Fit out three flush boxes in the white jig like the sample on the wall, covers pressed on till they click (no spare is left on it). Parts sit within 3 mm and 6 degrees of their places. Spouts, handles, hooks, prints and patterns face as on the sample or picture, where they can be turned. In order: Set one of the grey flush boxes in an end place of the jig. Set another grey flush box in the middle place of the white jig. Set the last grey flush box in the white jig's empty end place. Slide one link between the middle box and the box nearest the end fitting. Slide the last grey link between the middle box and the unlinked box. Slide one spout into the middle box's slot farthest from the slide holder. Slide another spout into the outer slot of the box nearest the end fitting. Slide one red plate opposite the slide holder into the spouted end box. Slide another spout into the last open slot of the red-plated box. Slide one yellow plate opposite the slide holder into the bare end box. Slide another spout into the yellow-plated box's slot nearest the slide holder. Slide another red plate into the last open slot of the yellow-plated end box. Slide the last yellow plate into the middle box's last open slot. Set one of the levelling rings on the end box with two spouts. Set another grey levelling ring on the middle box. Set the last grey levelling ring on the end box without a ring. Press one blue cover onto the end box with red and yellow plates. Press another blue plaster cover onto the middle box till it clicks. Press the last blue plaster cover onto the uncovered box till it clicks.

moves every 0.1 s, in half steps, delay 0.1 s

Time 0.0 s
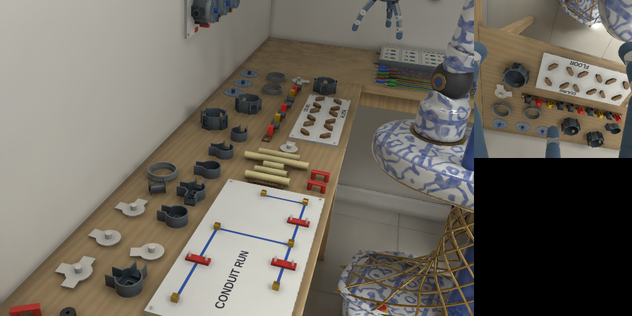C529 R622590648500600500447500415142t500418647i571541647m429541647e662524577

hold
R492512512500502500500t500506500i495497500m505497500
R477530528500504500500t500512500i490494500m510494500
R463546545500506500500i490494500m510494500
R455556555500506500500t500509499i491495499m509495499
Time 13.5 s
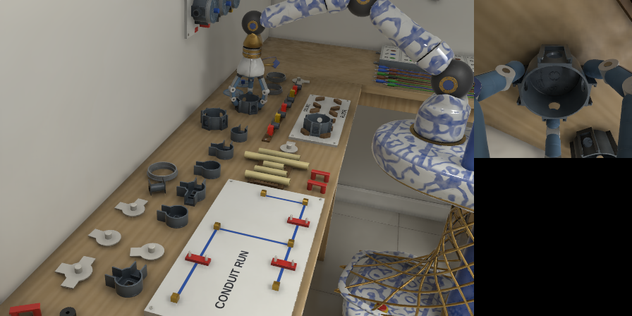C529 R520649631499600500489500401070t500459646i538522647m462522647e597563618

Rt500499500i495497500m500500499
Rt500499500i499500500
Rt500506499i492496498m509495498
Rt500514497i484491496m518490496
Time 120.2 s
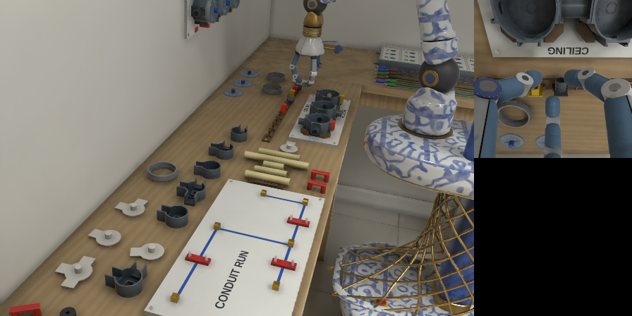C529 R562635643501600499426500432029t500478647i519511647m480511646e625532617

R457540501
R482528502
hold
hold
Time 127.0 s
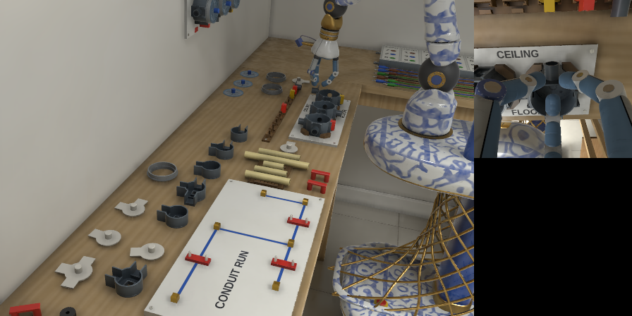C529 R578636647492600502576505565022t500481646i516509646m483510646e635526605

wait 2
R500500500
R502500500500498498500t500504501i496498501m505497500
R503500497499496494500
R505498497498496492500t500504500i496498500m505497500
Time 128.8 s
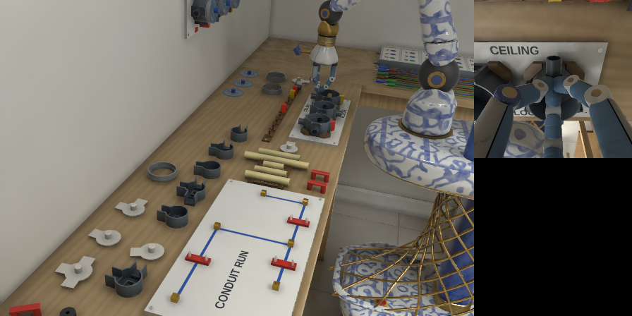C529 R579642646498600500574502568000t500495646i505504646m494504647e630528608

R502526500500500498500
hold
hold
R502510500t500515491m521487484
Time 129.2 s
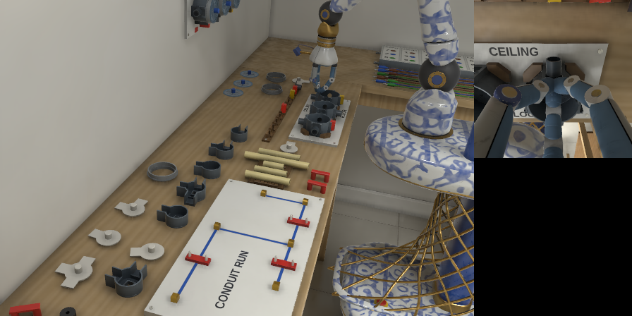C529 R579642646498600500574502568000t500495646i505504646m494504647e629528608

R502498500t500507495i488492492m514491490
R500488500t500494499i503500498m498500497
R500480500t500484500i513507500m488507499
R500484500t500485501i514508501m487508500
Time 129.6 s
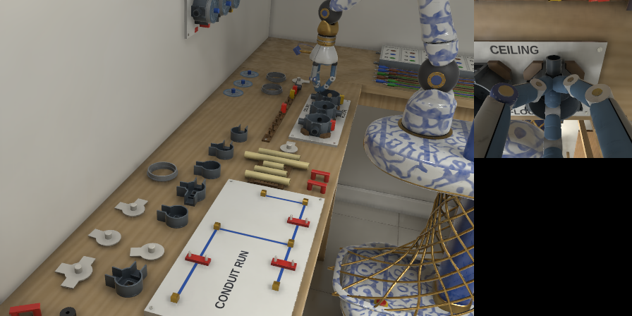C529 R579640646499600500574501568010t500485646i511506645m489506645e631528607

R500492500
hold
Ri502501500
R498498502500494500500t500499500i501501500m498501500
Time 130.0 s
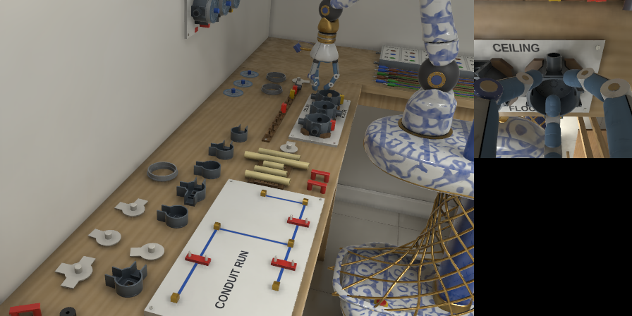C529 R579639646499600500574501568028t500478647i519511647m481511646e631527607

R493486506500470500500
R488476511500442500500
R483480516502418500500
R480490521502402500500
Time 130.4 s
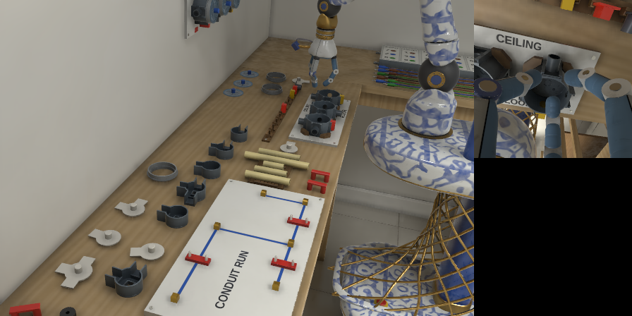C529 R577635648499600500544501590030t500477647i520512647m480512646e631528607

R478498523500396500500
R478500523500392500500
R478500521500392500500e490508529
R478500521500394500500
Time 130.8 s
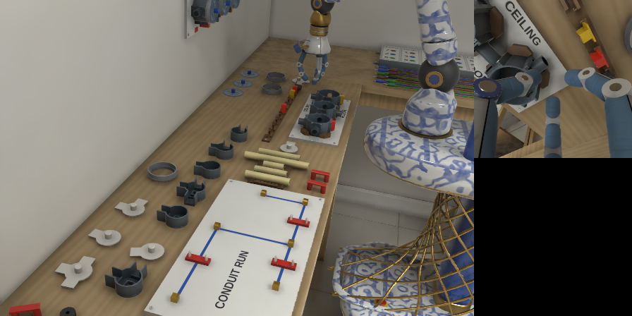C529 R572635653499600500468500595030t500477647i520512647m480512646e628529612

R480500523500394500500
R478500521502394500500
R478500521502392500500
R478500521500392500500
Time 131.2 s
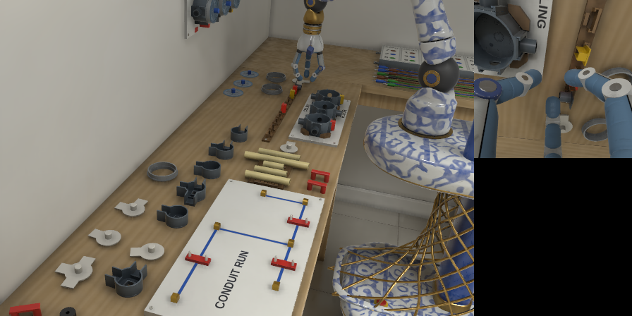C529 R567635657500600500411500546030t500477647i520512647m480512646e626532618

R478500521500392500500
R478500521500394500500
R478502521500394500500
R480510521500398500500
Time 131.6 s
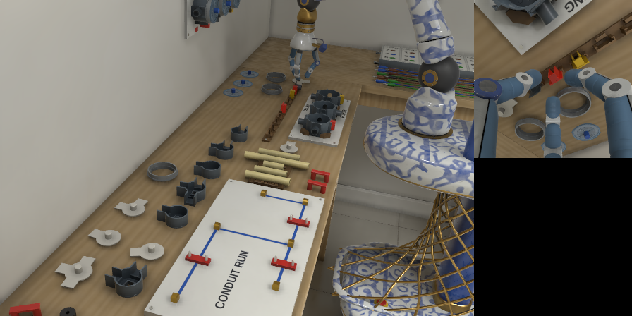C529 R563635662500600500405500470030t500477647i520512647m480512646e624535624

R485524516500420500500
R490536510500446502500
R495526505500474502500
R498510500
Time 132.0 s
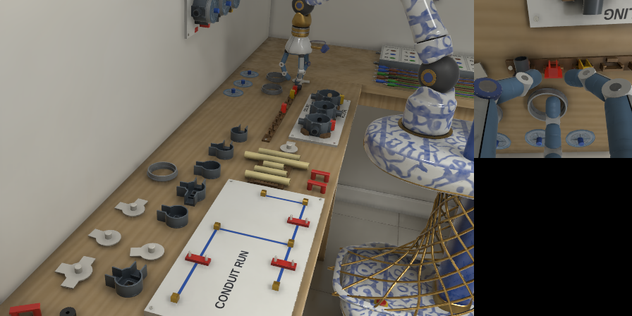C529 R560641664499600500426499433030t500477647i520512647m480512646e622538629

hold
R500500500500500500500
hold
hold
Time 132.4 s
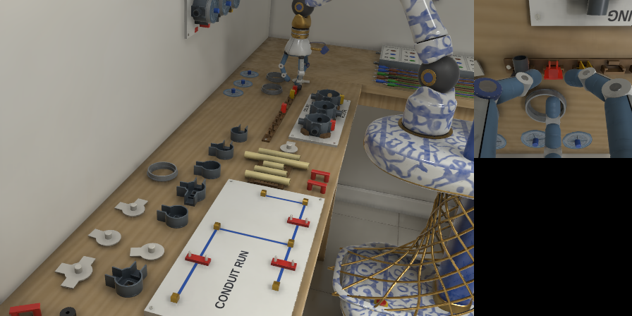C529 R560641664499600500426499433030t500477647i520512647m480512646e622538629

R502524500t500503500i497498500m502499500
R502546500t500506500i495497500m504498500
R500538502
Rt500506500i495497500m504498500
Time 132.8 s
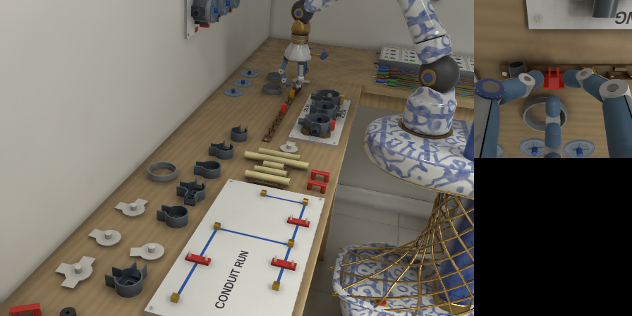C529 R560648664499600500426499433022t500482647i516510647m482510646e620540631

R502500500t500506500i495497500m504498500
Rt500506500i495497500m504498500
Rt500506500i495497500m504498500
R500500500t500500499i500499499m504497500
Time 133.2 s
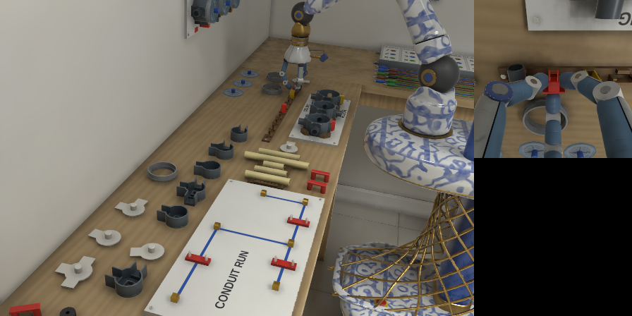C529 R560648664499600500426499433013t500487648i513508648m487508647e620540631

Rm504497500
Rm504497500
Rm504498500
Rm505498500
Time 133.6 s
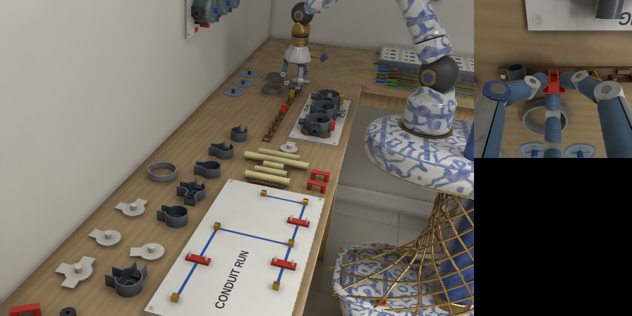C529 R560648664499600500426499433011t500485647i514508647m491505647e620540631

R500494500i498499499m502499499
R500470500t500506498i492495496m507496496
R502442500500496500500t500510495i486492492m511494492
R509428496502486498500t500512494i485491491m513493491
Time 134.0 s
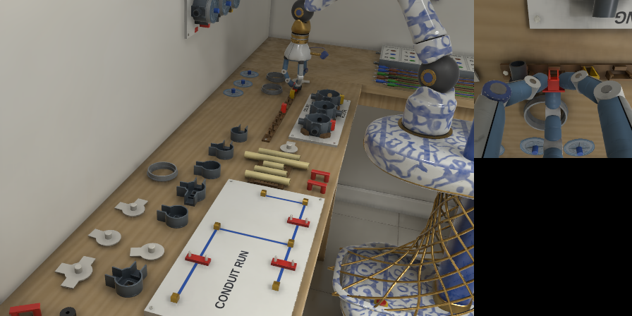C529 R561640664499600500428500431007t500487646i512507646m493504646e622538630

R519428492502472498500i485491491m513493491
R534452486502448498500t500512493i484490490m514492490
R549476481502426498500t500514493i482489489m516491489
R557492479502416498500t500515492i481488488m517490488
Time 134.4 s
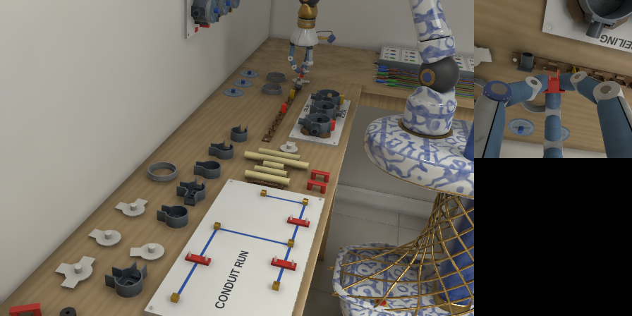C529 R567631662500600502455502411006t500488646i512507646m494504645e630532624

R558496477501414496500
R558500477503410495500
R558500477503410495500
R558504477503412493500
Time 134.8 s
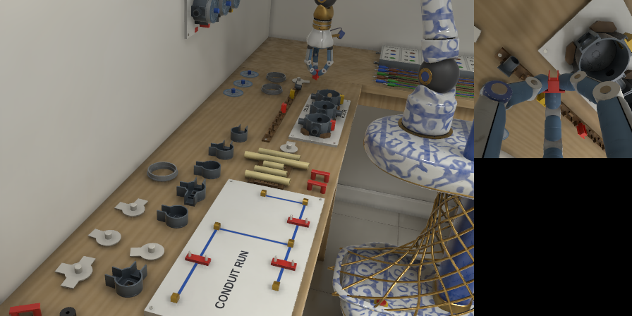C529 R580631657501600505517505402006t500488646i512507646m494504645e639528616

R554508478501416494500
R543520482501432494500
R530530487501452496500
R517522494499474496500
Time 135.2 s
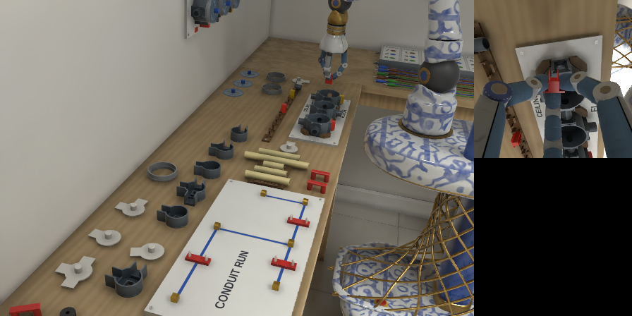C529 R589635654501600507562505422006t500488646i512507646m494504645e643526611

R505508497t500512494i485489490m513492491
Rt500510495i488491492m511494493
R500500500
hold
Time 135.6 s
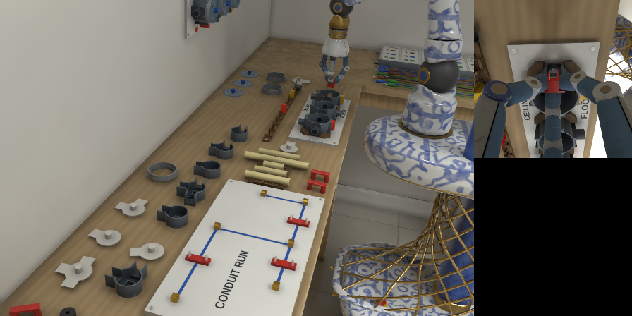C529 R590636653502600506565503424006t500488646i512507646m494504645e643526611

R502504500500498502500
R502510500503496503500
R502514500
R502516500500500502500
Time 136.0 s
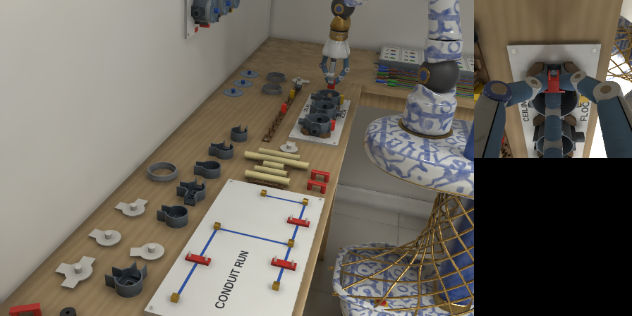C529 R590638653501600508566505425006t500488646i512507646m494504645e643526611

R500518500
R500518500
R500514498t500512494i485489491m512493492
Rt501513493i483488490m514492491
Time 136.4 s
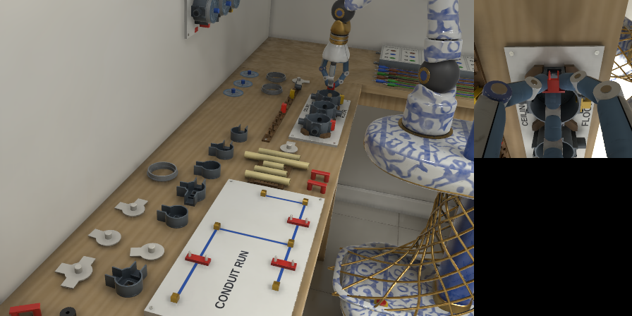C529 R590641653500600508566506425006t500488646i512507646m494504645e642526613

Rt501515492i482488488m515491489
R500504500
Rt500511494i486490491m512493492
R500504500t500504498i495497498m504498498
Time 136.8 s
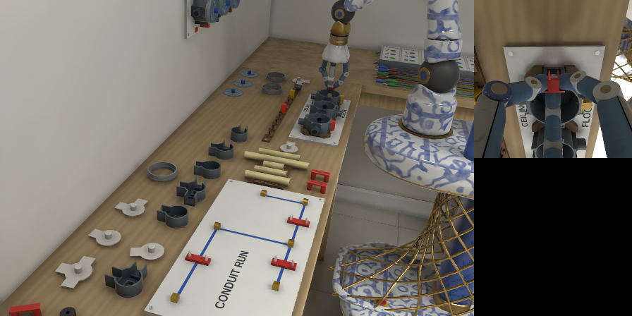C529 R590641653500600508566506425006t500487646i512506646m494503645e642526613

Rt500499500i501500500m499500500
Rt500499500i501501500m499501500
Rt500498500i501501500m498501500
R500504500t500498500i502501500m498501500
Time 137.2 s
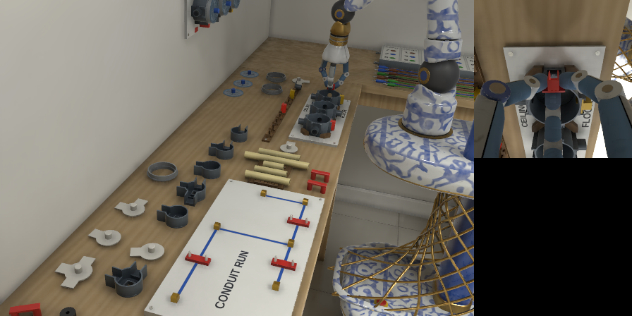C529 R590641653500600508566506425010t500485646i514508646m492505645e642526613

R500500500t500497500m498501500
R500490500i502501500
R500480500t500499500i501500500m495503501
R500474500i499500500m495503501
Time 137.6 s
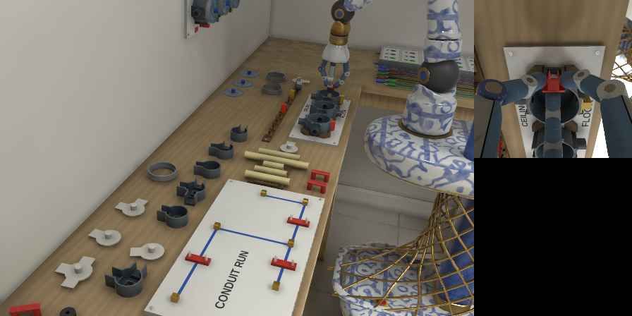C529 R590640653500600508566506425015t500483646i516509646m490506645e642526612

R500474500i499500500m495503501
R500482500t500499501
hold
Ri501500500m499501500
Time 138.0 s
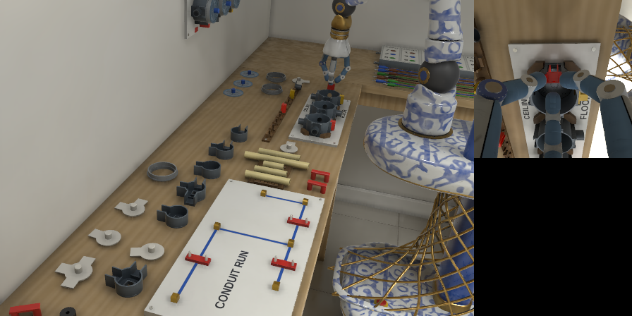C529 R590636653500600507566506425020t500482647i515508646m485509646e643525610

hold
Rt500504499i498499500m502499500
R500500500496498501500t500506499i496498500m504498500
R500500498492496500500t500506500
R498500498490496500500t500504500i496498500m504498500
R498498498490498500500t500504500i496498500m504497500
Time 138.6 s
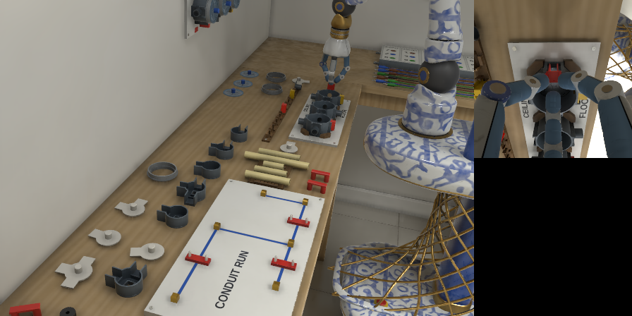C529 R590636653500600503568502426010t500488647i512507646m488507646e643526612

Rt500505500m504497500
R500502500i496498500m504497500
R500512500t500505500i496498500m504498500
R500524500t500504500i496498500m504498500
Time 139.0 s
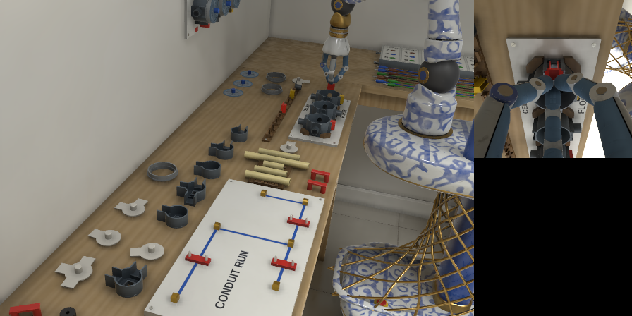C529 R590637653500600500568500426001t500493647i508505646m492505647e643526613

R500530498i496498500m504497500
R502536498t500503498i497498498m505497497e496510529
R502536500t500510495i489493493m513492492
R500534500t500516491i482489487m520488485
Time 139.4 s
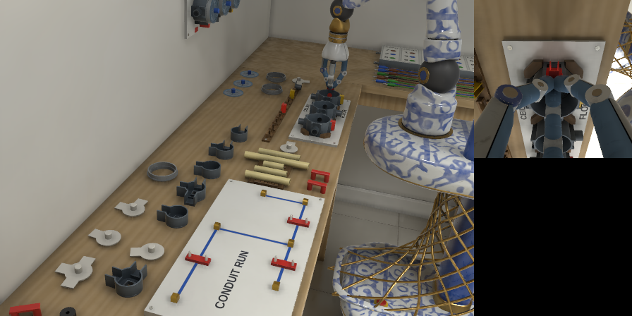C529 R590642653500600501568501426000t500495646i506505646m494505647e642527617

R500526498t500517490i480487485m522486483
Rt500516491i481487486m522486484
R502524498
Ri481487487
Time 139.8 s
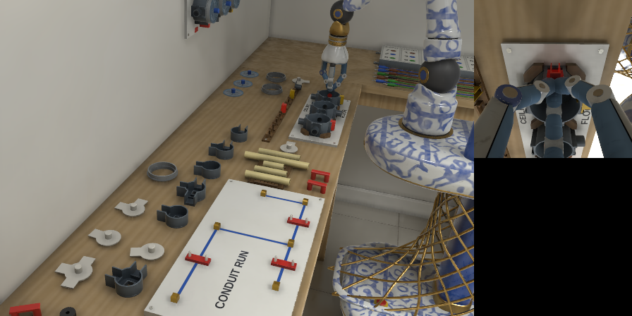C529 R590642653499600501568501426000t500497645i505505645m494505647e642528618

R502520498t500515492m521486484
R502510498t500507495i489491492m513491489
R502496498t500492500i503499499m498499497
R502486498t500483501i513505501m488506499
R500480500t500484501i514507501m487507500
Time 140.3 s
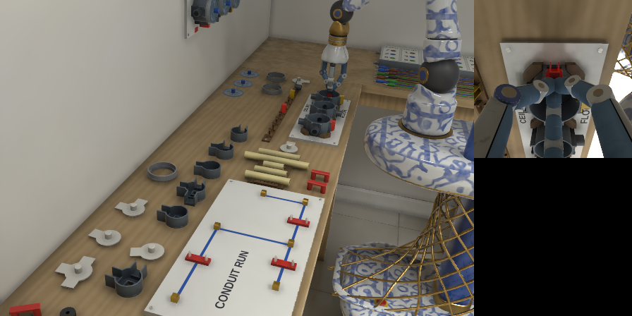C529 R590641652500600500568501426004t500489645i508505645m492505645e642527616

R502484500
Rm494503501
hold
hold
